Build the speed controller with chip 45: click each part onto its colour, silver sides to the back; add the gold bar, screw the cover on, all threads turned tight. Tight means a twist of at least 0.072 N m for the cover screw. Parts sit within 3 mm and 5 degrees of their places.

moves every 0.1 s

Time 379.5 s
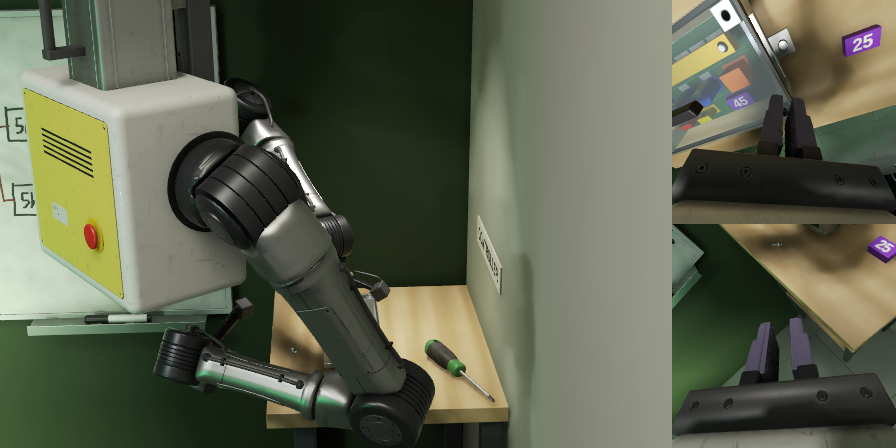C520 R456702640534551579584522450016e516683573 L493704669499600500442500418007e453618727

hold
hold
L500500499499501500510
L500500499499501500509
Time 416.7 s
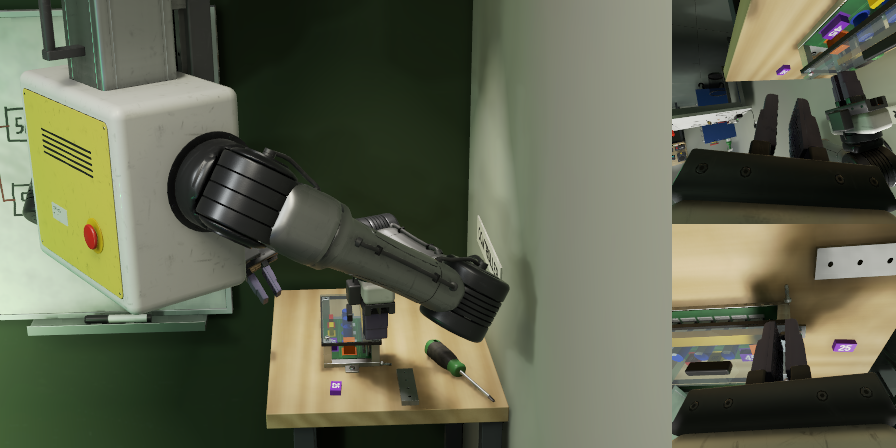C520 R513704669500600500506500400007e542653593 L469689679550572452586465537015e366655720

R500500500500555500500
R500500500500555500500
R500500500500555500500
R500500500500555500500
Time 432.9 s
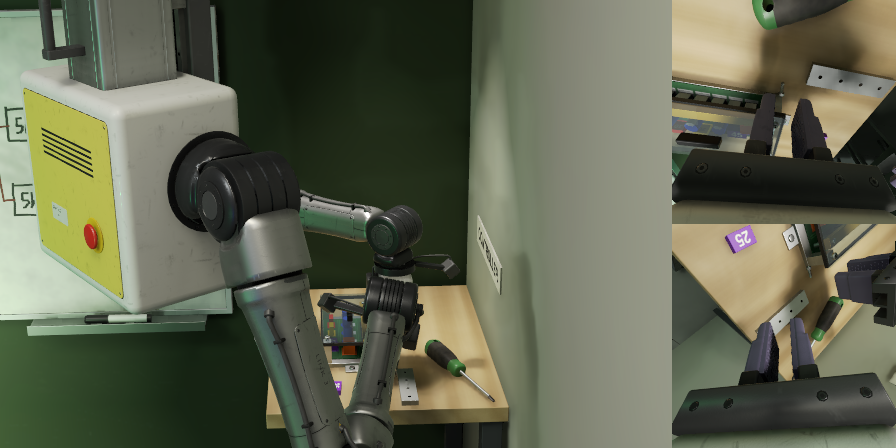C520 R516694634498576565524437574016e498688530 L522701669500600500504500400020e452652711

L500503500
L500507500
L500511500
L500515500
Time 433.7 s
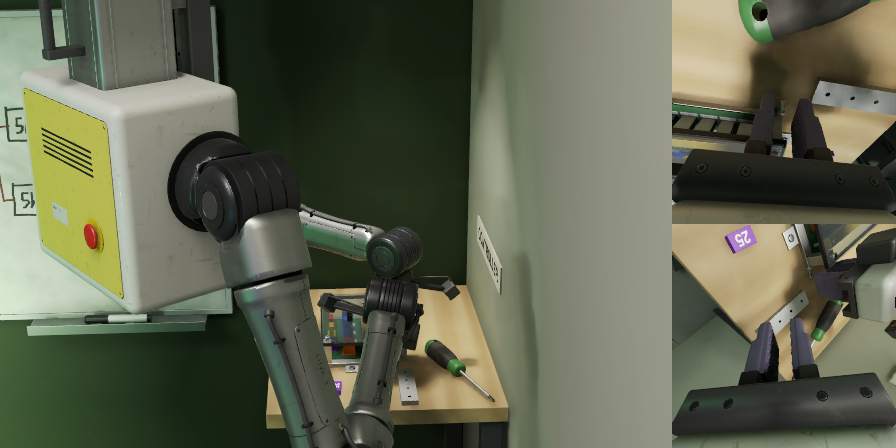C520 R516694634498576565524437574016e498688530 L522712669500600500502500400020e451656709

L500516500
L500513500
L499511500
L500508500
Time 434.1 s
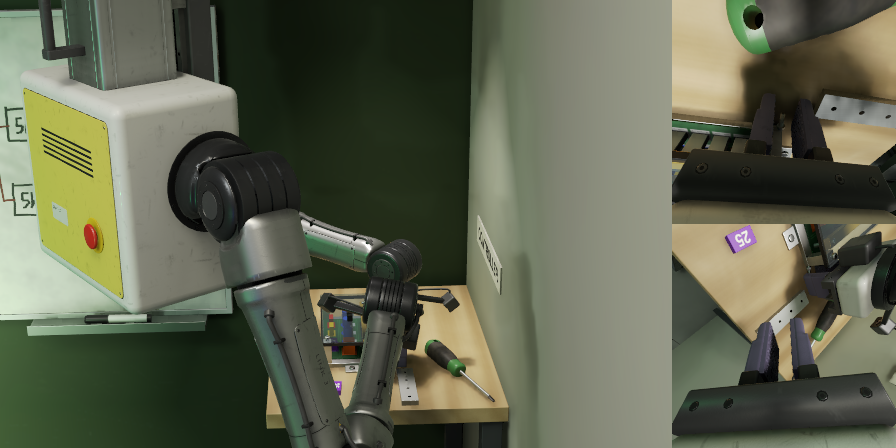C520 R516694634498576565523437574016e498688530 L522717669500600500502500400020e451658707

L500505500
L500502500
L500501500
L500500500500500500480
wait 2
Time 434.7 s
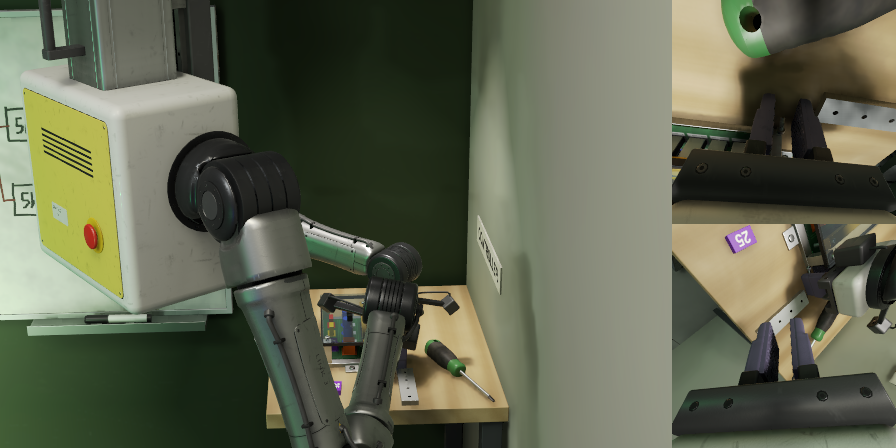C520 R516694634498576565524437574016e498688530 L522718669500600500502500400020e451658707

hold
hold
hold
hold
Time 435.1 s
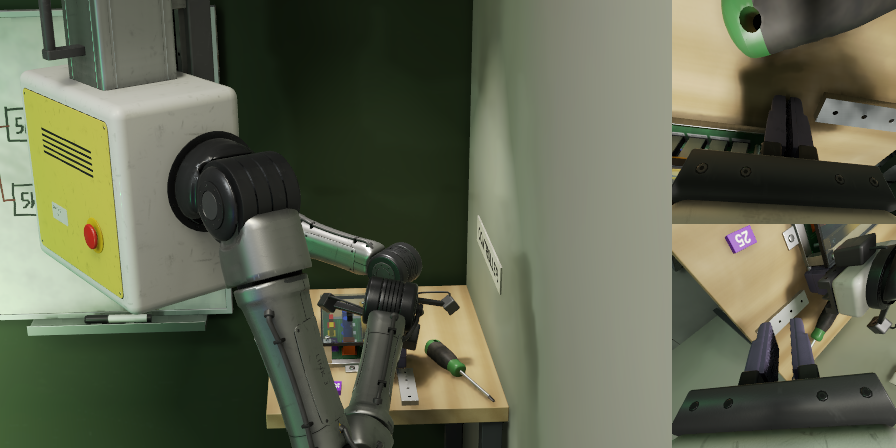C520 R516694634498576565524437574016e498688530 L522718669500600500502500400002e451658707

hold
L500499501
L501497504500499500500
L505495512500497500500
L509495522500496500500
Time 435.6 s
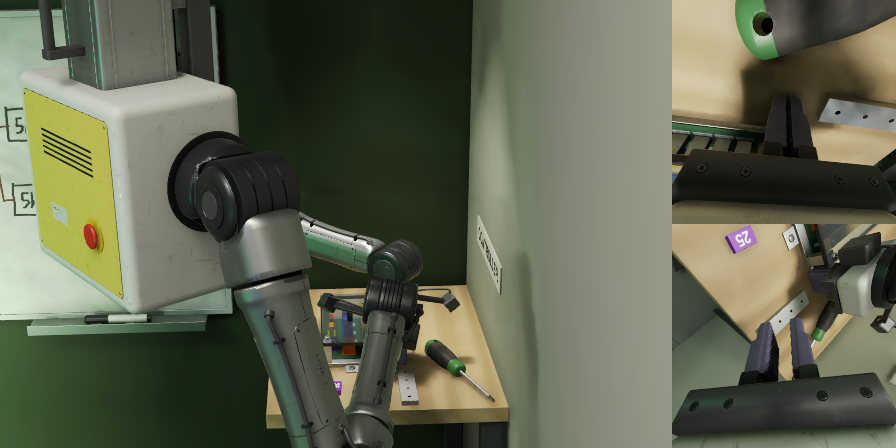C520 R516694634498576565524437574016e498688530 L523717671500600500504500400002e451657708

L513497533500494500500
L515500538500493500500
L512502532500494500500
L508504521500496500500
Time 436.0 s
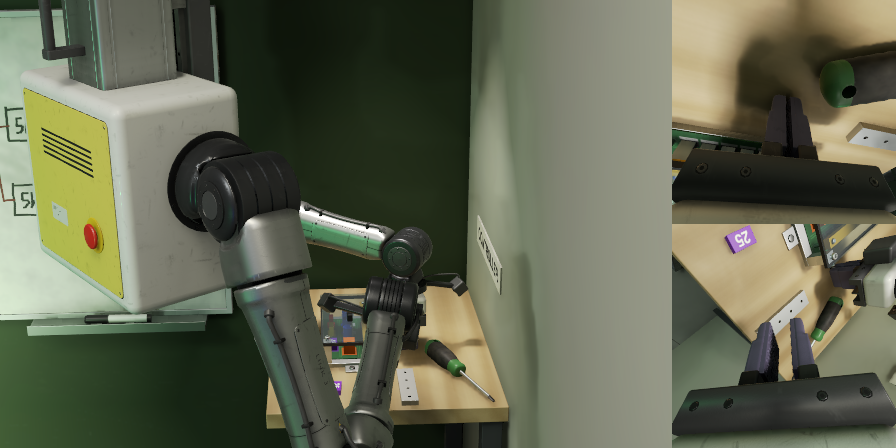C520 R516694634498576565523437574016e498688530 L528716684500600500512500401002e452654709

L504504510
L502504503
hold
hold
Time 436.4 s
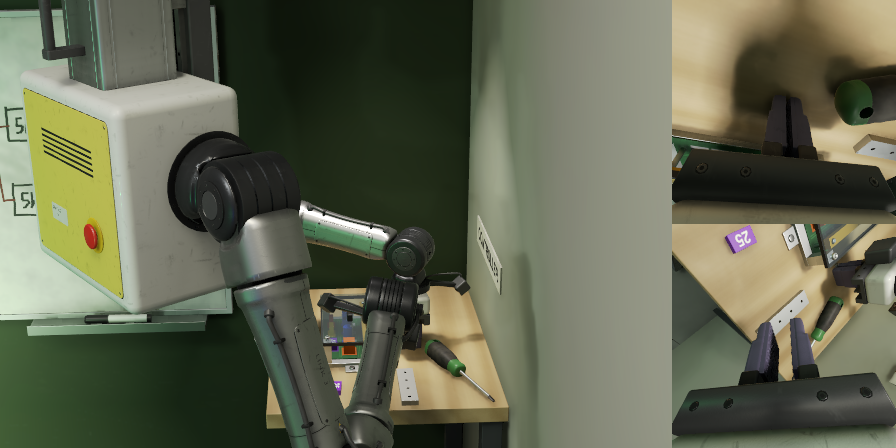C520 R516694634498576565524437574016e498688530 L530718687500600500514500401002e453654709

hold
L500500500500500500519
hold
hold
hold
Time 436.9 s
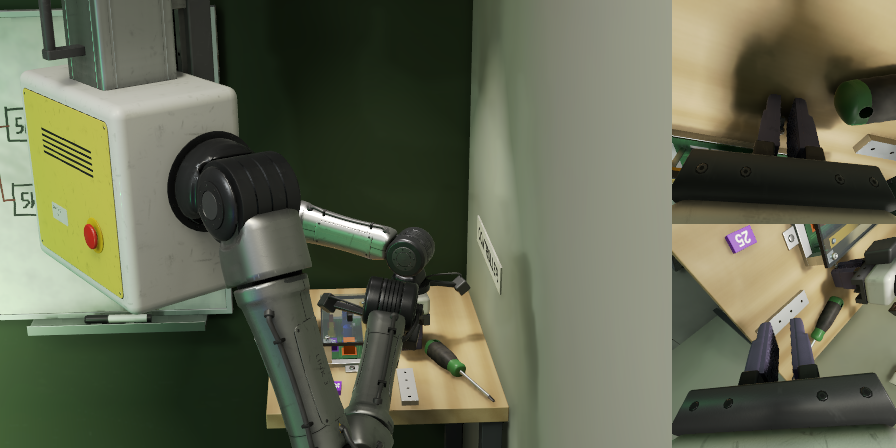C520 R516694634498576565524437574016e498688530 L530718687500600500514500401015e453654709

hold
hold
R500501502500500500504
R502503509497499499500 L499497500
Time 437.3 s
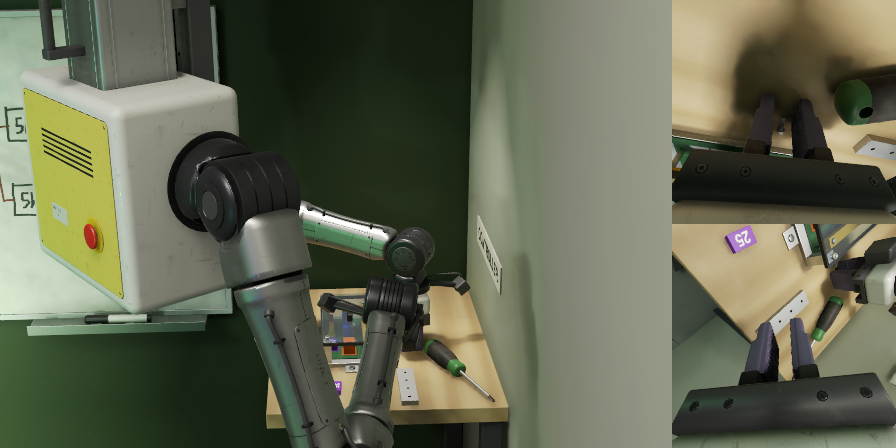C520 R516695634498576565524437574016e498688530 L530718687500600500514500401021e453654709

R504505518493498498500 L499492502501500499500
R508509533488496497500 L498486512503500495500
R511513545483494496500 L495482525507500491500
R513514553480493495500 L491482542512500485500
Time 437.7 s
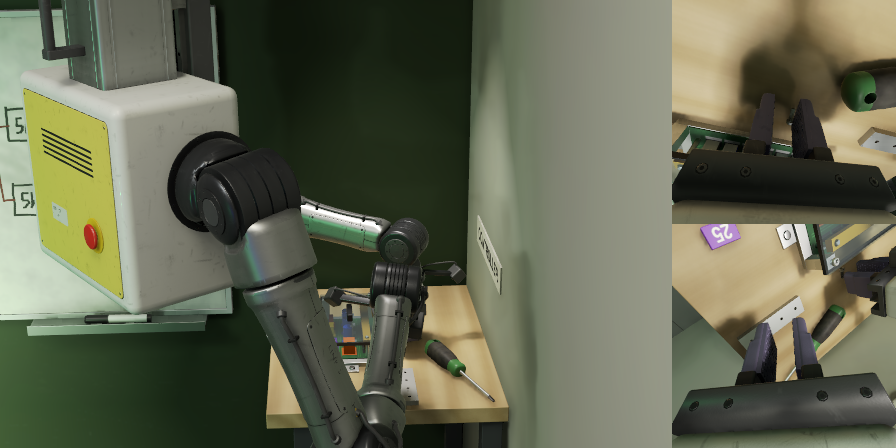C520 R520699646498586551517450585020e505689548 L529713691507600504514503401021e449653714

R513514555479493495500 L488483554516500481500
R513514554479493496500 L486484559518500478500
R513514553479492497500 L485483559518500477500e450496525
R514513552480492497500 L485483559518500477500
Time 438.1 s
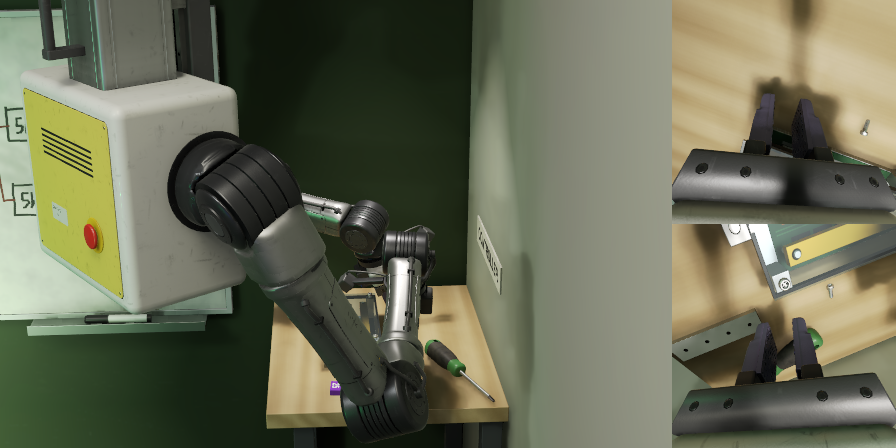C520 R526705669498597523505477597020e515682580 L524706714536589527518522404021e431649726

R513512549481493497500 L486482560519500477500
R509509538485494498500 L486482558519500477500
R506506525490496499500 L486483554517500479500
R503504511495498500500 L488487541513500484500
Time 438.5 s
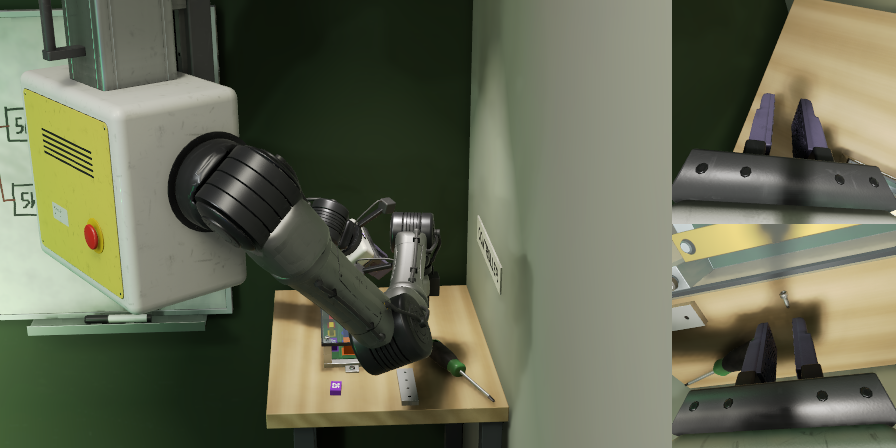C520 R530708685500600501496499600020e517670604 L519698739561564547528538412021e413648732

L493491527509500489500
L497495513505500494500
hold
hold
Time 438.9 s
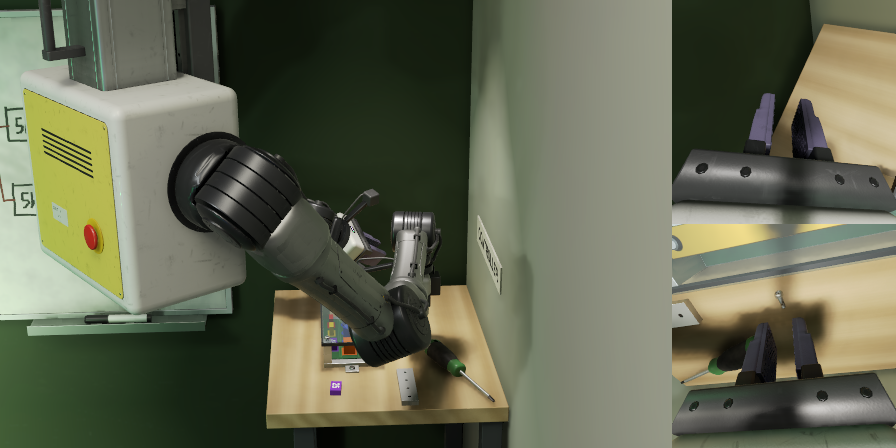C520 R531709686500600499495500600020e517669606 L517696746567553551532541415021e408649732

hold
R500504500500498499500
R500508501500495499500
R500514502500491500500 L500500500
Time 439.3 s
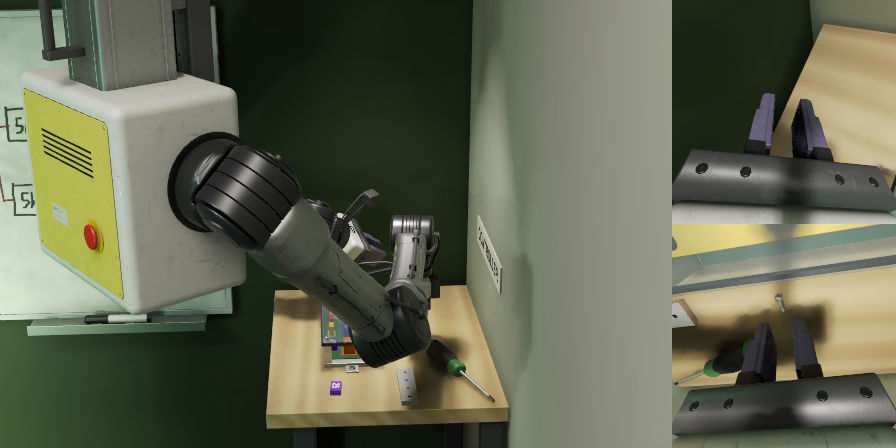C520 R531711686500600500491500600020e517669606 L517696746567553551532541415021e408649732

R499517503501489500500
R499516502501491500500
R499513500500495500500
R500509500500498500500
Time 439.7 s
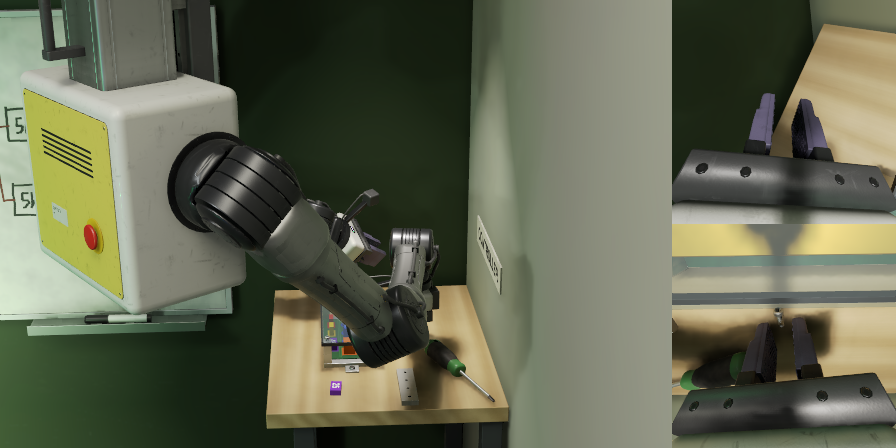C520 R530717687500600500480500598020e516669606 L517696746567553551532541415021e408649732

R500506501
R500502501
hold
R500500500500500500480
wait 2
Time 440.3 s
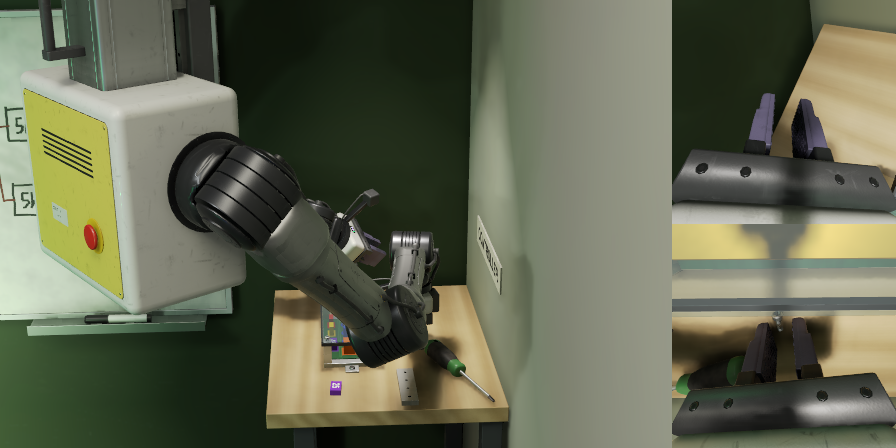C520 R530718687500600500480500598020e516669606 L517696746567553551532541415021e408649732

hold
hold
hold
hold
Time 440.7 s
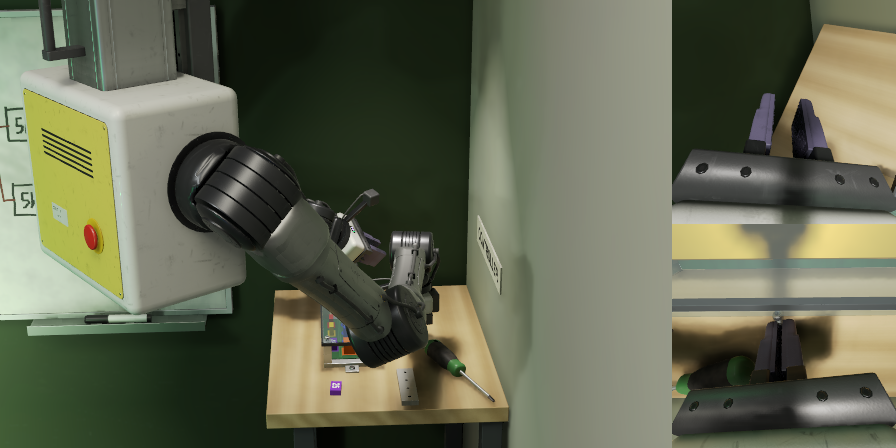C520 R530718687500600500480500598003e516669606 L517696746567553551532541415021e408649732

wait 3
R500498500 L500499499496498499500
R500494500 L501498496491494498500
R500488500 L501497493484489496500
R500483500501502500500e506498497 L502497489478485495500
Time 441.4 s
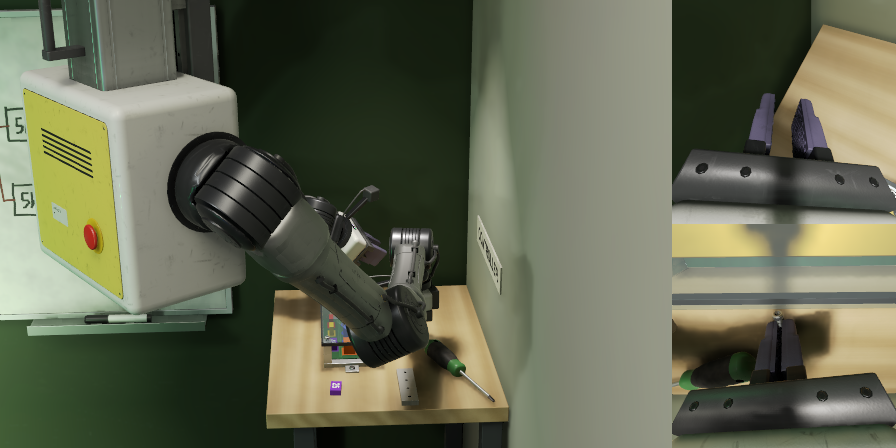C520 R530716687500600500480500598003e516669606 L517695744565558550540530413021e408649732

R498482500505508502500 L502496488475482495500
R495483501508514505500 L502495486474481496500
R492487501512520508500 L502495486474479497500
R490489502515525511500 L501496485474478497500
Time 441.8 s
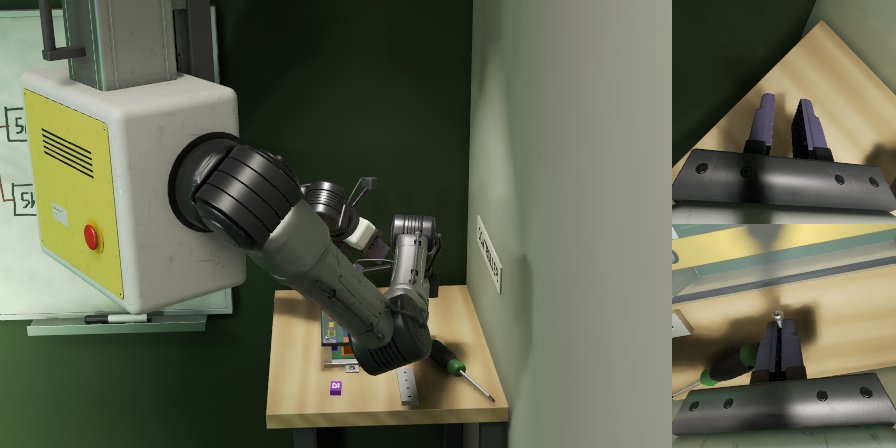C520 R528708687496599511498488599003e516672602 L518693739555572542564496423021e411651731

R490491502515527513500 L501495481474479498500
R490492502515527515500 L500495478473480499500
R489492503514526516500 L501494475473480500500
R489491503514526518500 L500494473473480501500
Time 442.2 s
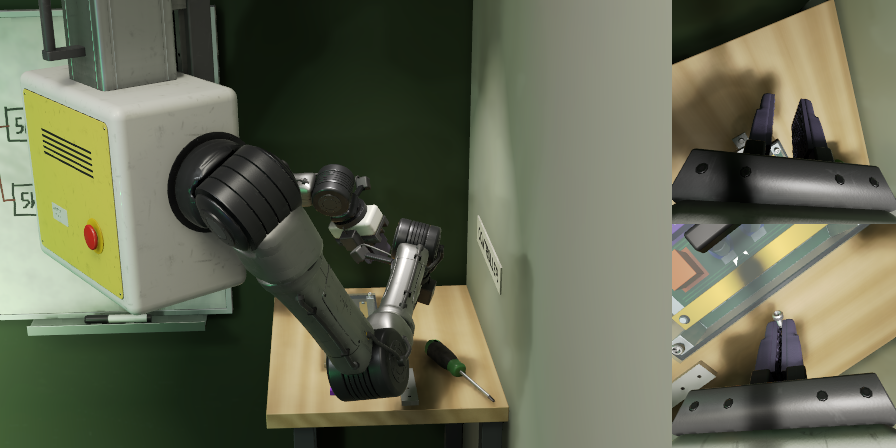C520 R524705688485592537539472587003e507681595 L518691730545585527583471452021e415653728

R489490502513525519500 L500494471473480503500
R490491501512524521500e472514489 L499494471474480505500
R490490502511522523500e472511492 L499493469474480506500
R491490502511521524500 L498493468474481507500
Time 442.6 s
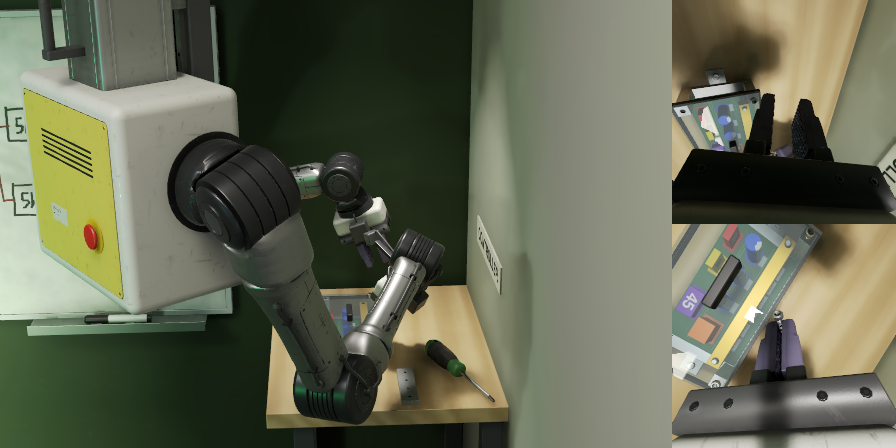C520 R520701689477577559574475562003e495686592 L517688718535594505594466491021e420656725

R490490502510520524500 L497493466473483509500
R490491501509517523500e476507494 L495492464473484511500
R493493501507512519500e490505491 L495491464474485512500
R496495501505508513500e496503493 L496492467477486512500
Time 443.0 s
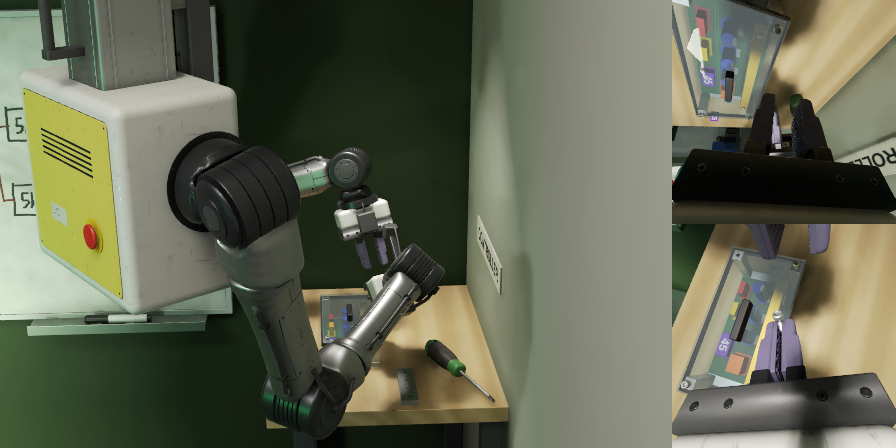C520 R516697690471560575592495540003e486689589 L515685703522594475596484524021e425660720

R498497500502504506500e496502497 L498494475483489510500
L498496484489493507500
R500500501500500500500 L498498492494497503500
L500499498498499501500
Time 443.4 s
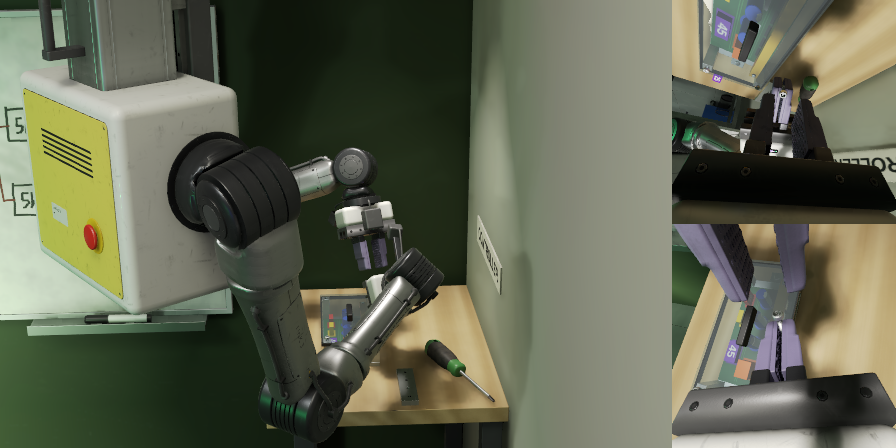C520 R516696690471557577593500536003e485690589 L514683696516591461593500536021e428663718

L500500500
hold
L500501500
L501505498
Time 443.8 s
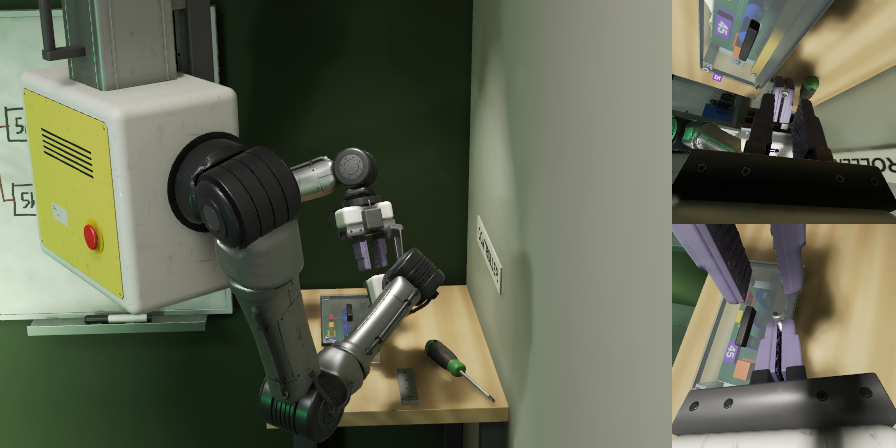C520 R516696690471557577593499536003e485690589 L514683696515591461593500536021e428663717

L502510496
L502515493
L503516493500501500500
L502513494
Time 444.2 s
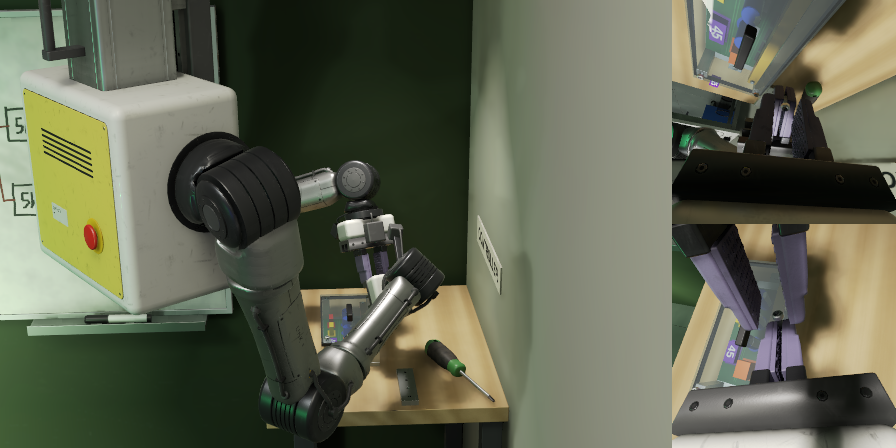C520 R516696690471557577593499536003e485690589 L515689693515591461593500536021e428665716

L502508497
L501504499
hold
hold
L500500500500500500479
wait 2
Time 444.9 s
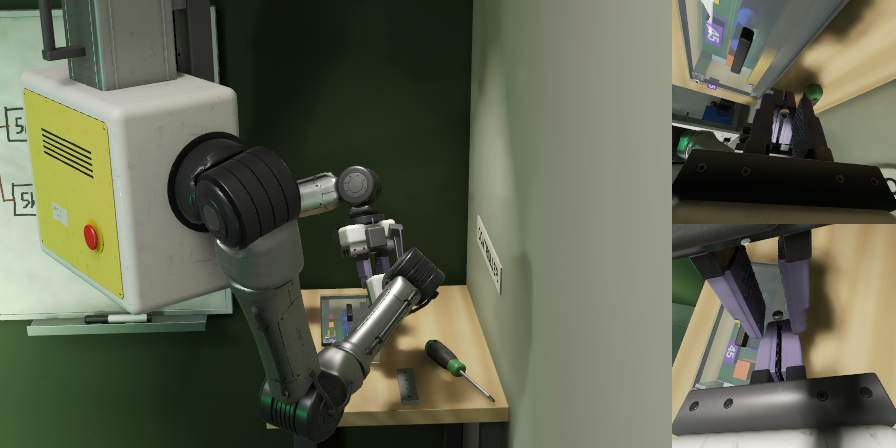C520 R516696690471557577593499536003e485690589 L515691692515591461593500536021e428665715

hold
hold
hold
hold
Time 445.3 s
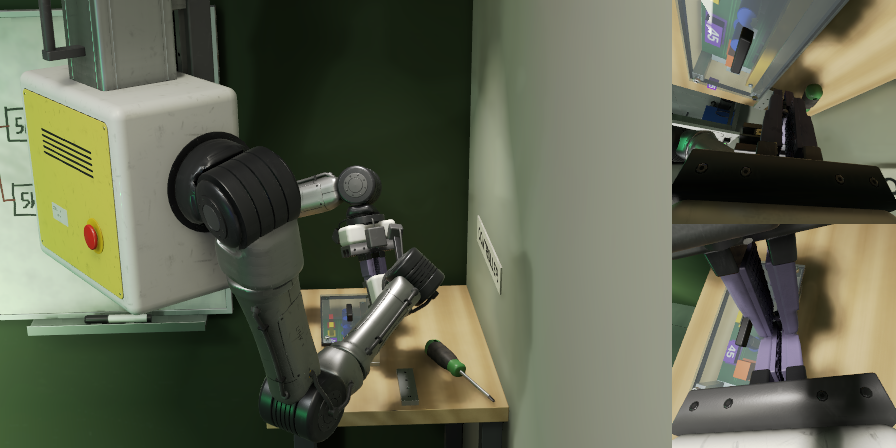C520 R516696690470557577593499536003e485690589 L515691692515591461593500536008e428665715

hold
hold
hold
R500500500500500500513
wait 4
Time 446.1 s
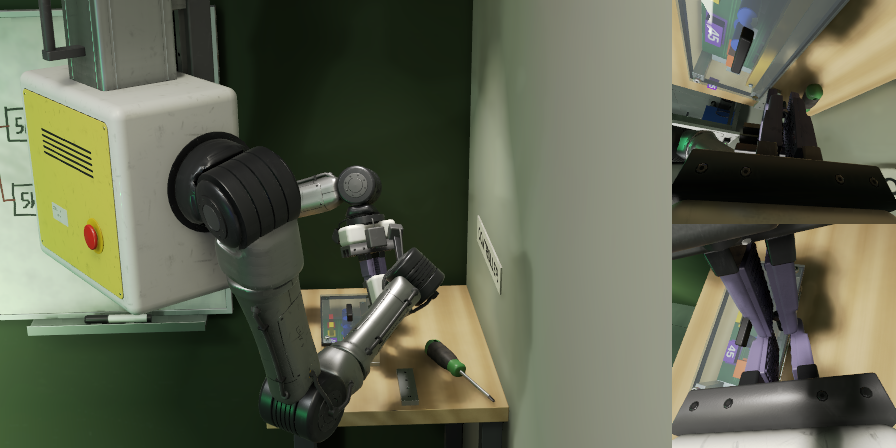C520 R516696690470557577593499536016e485690589 L515691692515591461593500536008e428665715

hold
R501499498 L499498501
R502497496 L499495502e500501499
R503494492 L495493507502498501500
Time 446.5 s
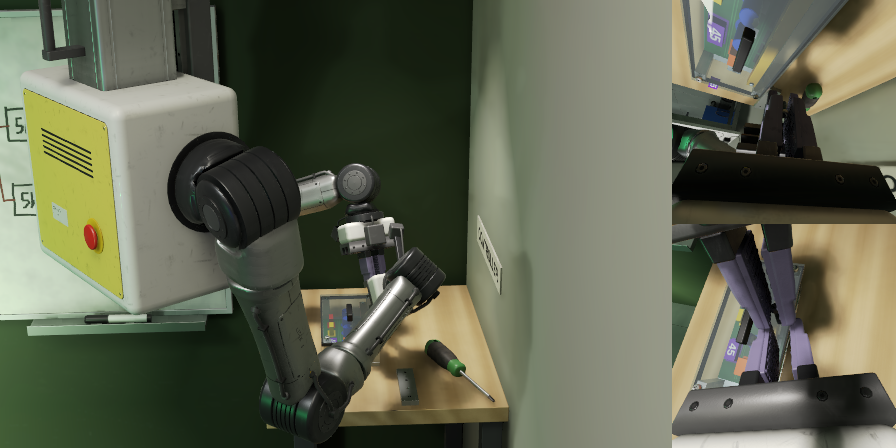C520 R516695689470556577593499536016e485690588 L515689693515591461593500536008e428665715

R505491488 L487493512505494504500
R505491487 L475497522510488508500
R504493490 L464505530515482512500
R502495494 L458512534517479514500
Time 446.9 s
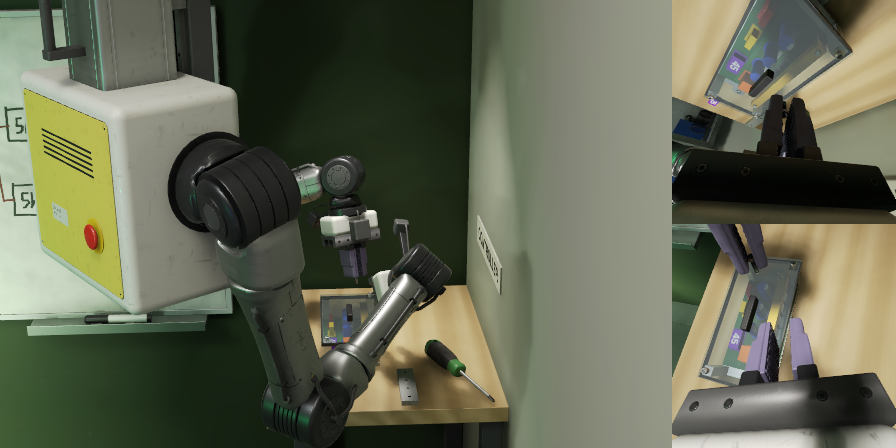C520 R518692684471557577593499536016e486691586 L503689703510597479584503554008e421663719

R500498497 L458515534518478513500
L466516527516482510500
L478517517511488506500
L489516508505494503500
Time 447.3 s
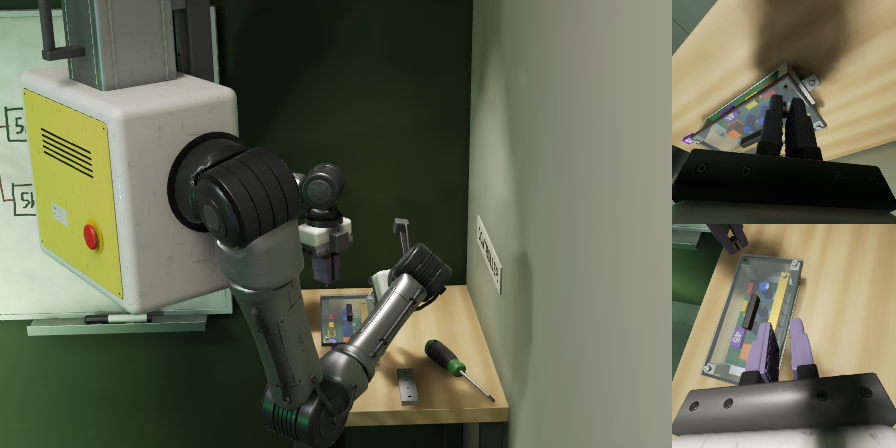C520 R518692684470557577593499536016e486691585 L491696713500600500570500572008e411662722

L497512503
L500507501
hold
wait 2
L500501500
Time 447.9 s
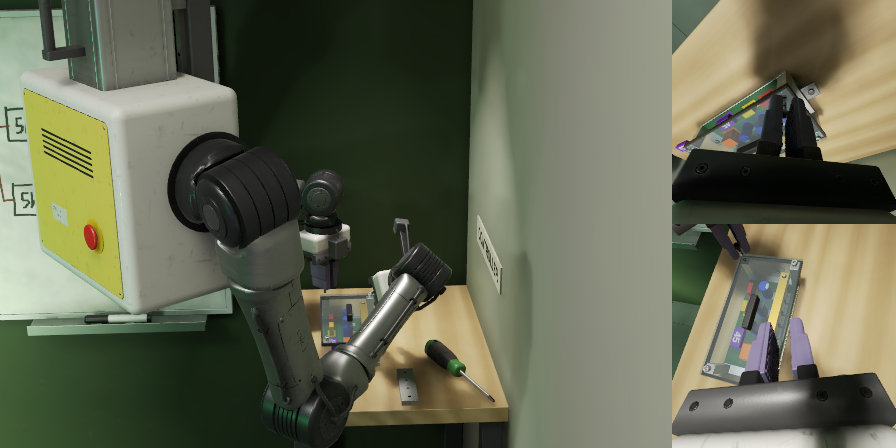C520 R518692684470557577593499536016e486691585 L491699714500600500569500572008e410663722

L501502500
L501504500
L501505499
L500507500
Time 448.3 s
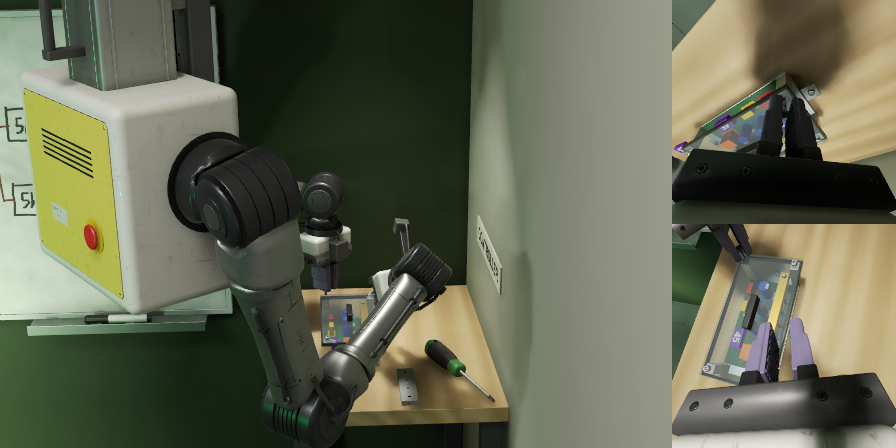C520 R518692684470557577593499536016e486691585 L491700714500600500569500572008e410664721

L500507500
L500506500
L500504500
hold
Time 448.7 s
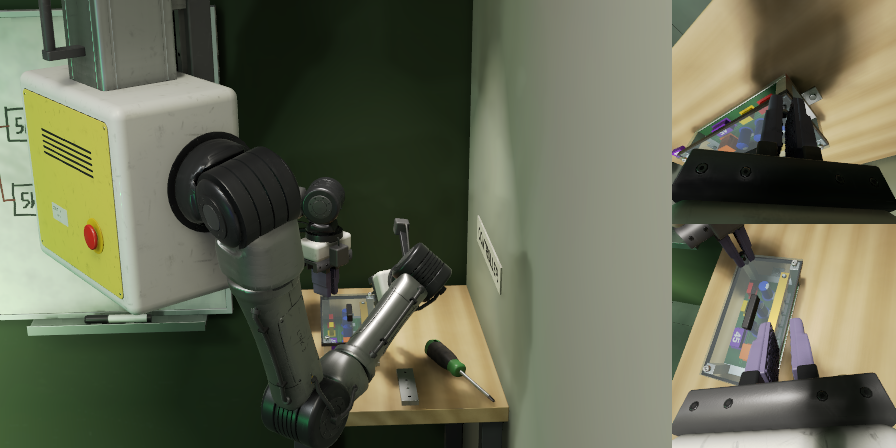C520 R518692684470557577593499536016e486691585 L491703714500600500569500572008e410664721

hold
hold
L500501500
L500502500
L500503500
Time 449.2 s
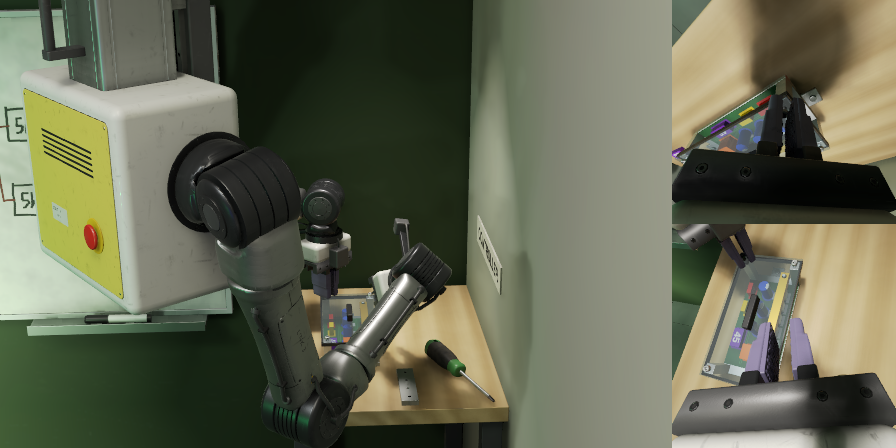C520 R518692684470557577593499536016e486691585 L491703714500600500569500572008e410664721

L500503500500503500500
L500502500500519500500
L500501499500537499500
L500501499500547499500
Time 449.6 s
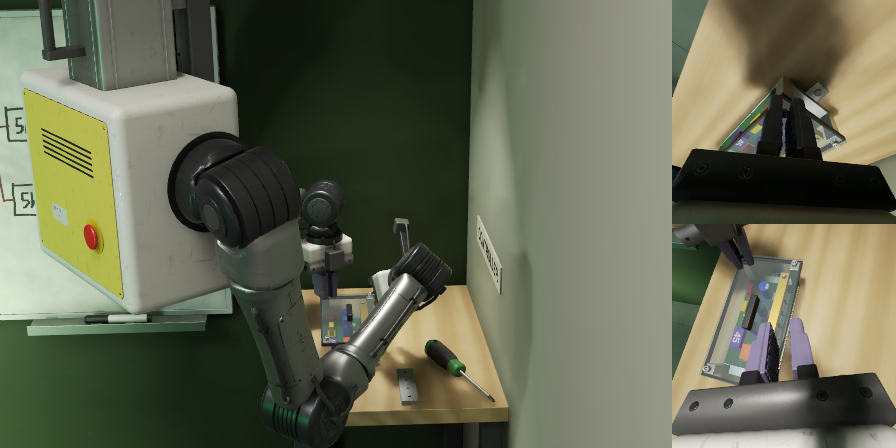C520 R518692684470556577593499536016e486691585 L491704714501600500590500545008e410662722

L500501499500549500500
L500501499500549500500
L500501499500549500500
L500501499500549500500
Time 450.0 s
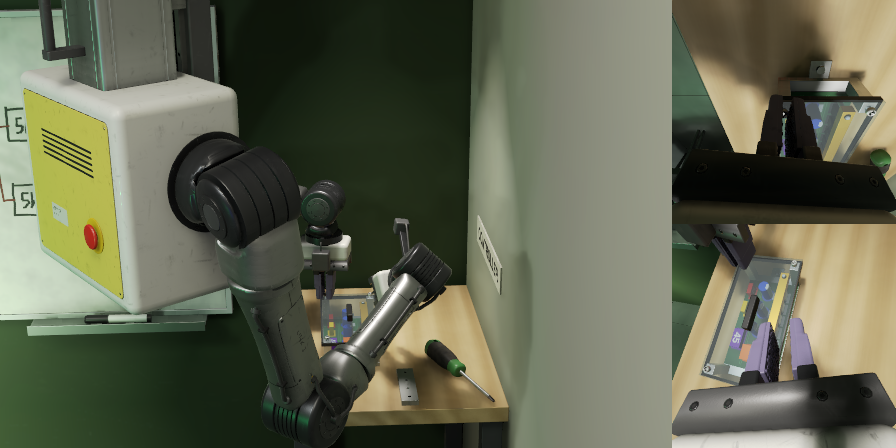C520 R518692684470556577593499536016e486691585 L491704714500600500597500476008e411657727

L500501499500549500500
L500501499500549500500
L500501499500548500500
L500501499500548500500
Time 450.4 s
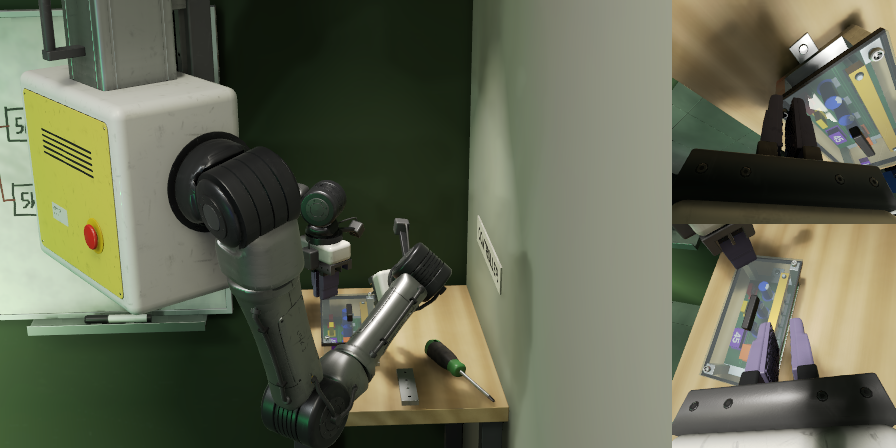C520 R518692684470556577593499536016e486691585 L491704714500600500559500420008e411652730

L500501499500546500500
L500501499500530500500
hold
hold
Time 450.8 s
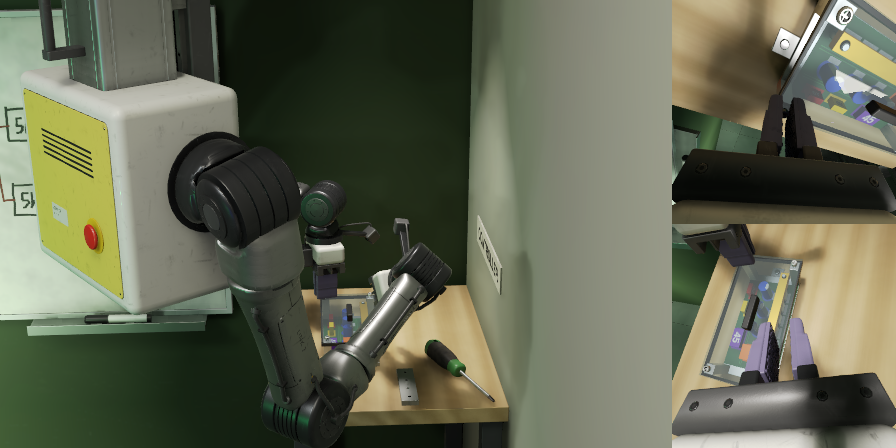C520 R518692684470557577593499536016e486691585 L491704714500600500528500404008e412649732

hold
L500501499500500500510
L500501499500500500507
hold
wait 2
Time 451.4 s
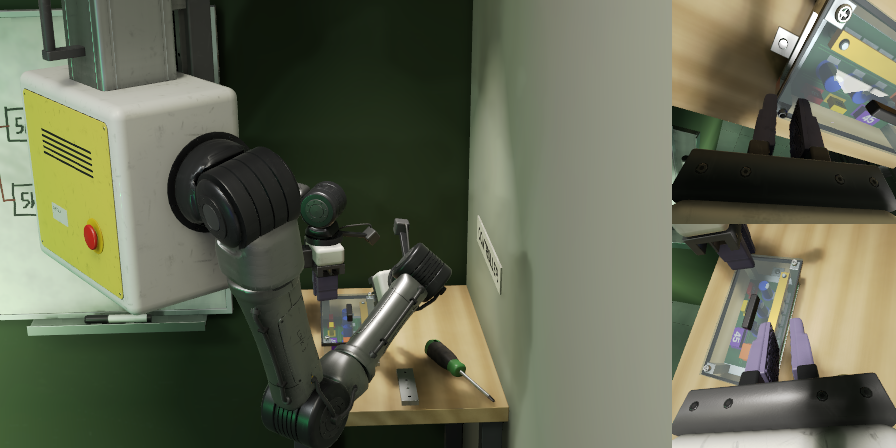C520 R518692684470557577593499536016e486691585 L491704713500600500527500404015e412649732

hold
L500500500500487500500
L500500500500465500500
L500500500500449500500
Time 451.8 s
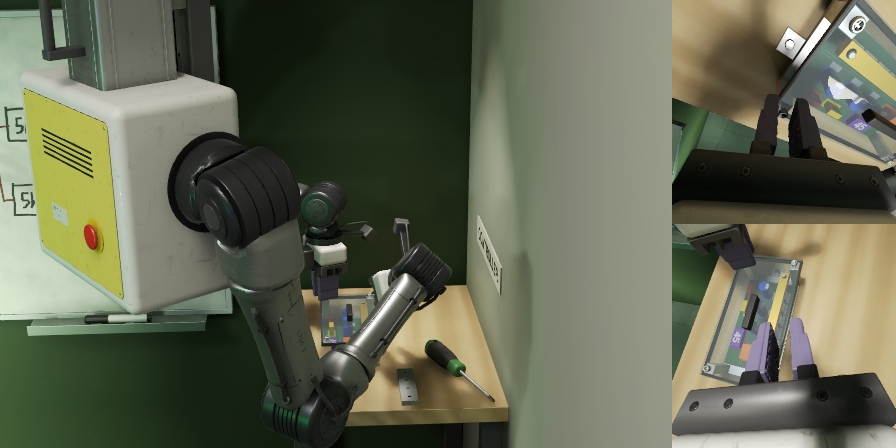C520 R518692684470557577593499536016e486691585 L491704714500600500548500412015e412650731

L501500500500444500500
L500500500500443500500
L500500501500442500500e497517489
L500500500500442500500
